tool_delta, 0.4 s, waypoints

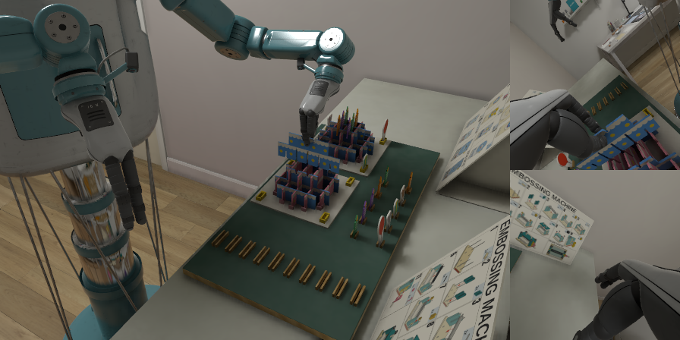R -194 381 504, 0 100 0, 48 0 -88, 96, tips 15 -12 123, 21 106 124, 4 106 125. L 111 538 905, -5 99 -11, 42 12 90, 0, tips 15 -39 124, 17 -52 125, 7 -44 64. Base. Camera 710, -1 56 83, 100 3 0

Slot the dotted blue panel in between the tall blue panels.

R500500500 L500502511501500499500t501494498i501507498m500500500 B500500500
